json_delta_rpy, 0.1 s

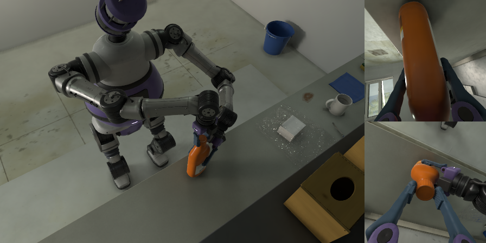R 562 72 263, 0 0 -100, -13 99 0, 37. L 563 70 115, 18 -74 -64, 97 24 0, 60. Camera 969 -340 1168, -46 35 -81, 56 83 4

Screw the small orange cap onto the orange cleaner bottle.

{"right": {"position": {"x": 0.0, "y": 0.1, "z": -2.5}, "grip": 0.28}, "left": {"grip": 0.51}}
